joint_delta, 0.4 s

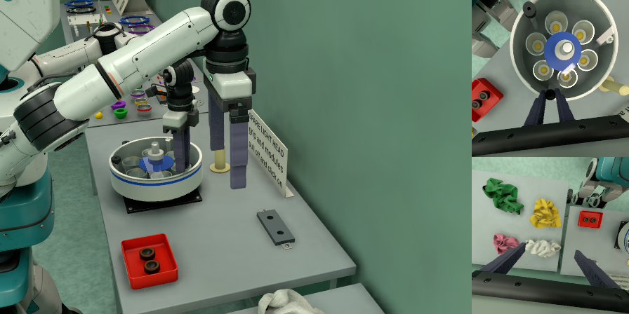R joints 145 43 -126 57 -61 115 -172, 462 -423 404, 0 0 -100, 0 100 0, 128. L joints 103 26 -99 92 -78 86 -147, 473 93 123, 0 0 -100, 54 84 0, 25. Torso joints 363. Camera 246 -1251 866, 24 85 -47, 96 -27 0

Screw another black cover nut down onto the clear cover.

R501501500500500500500500 L524496468501521478892513
